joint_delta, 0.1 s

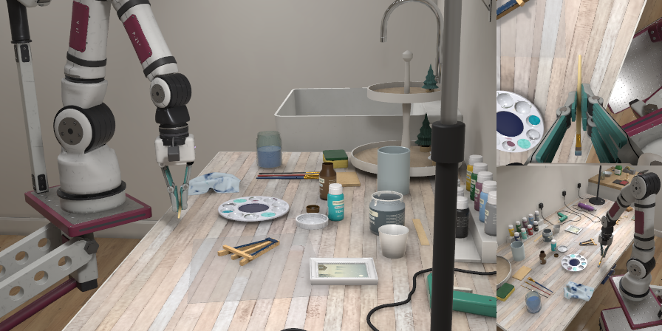R joints 55 7 -17 143 3 29 -133, 431 -283 68, -1 -2 -100, -86 52 -1, 6. Torso joints 273. Camera -220 -1530 532, 54 80 -27, 82 -57 -4

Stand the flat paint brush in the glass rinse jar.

R434437518478421570617494
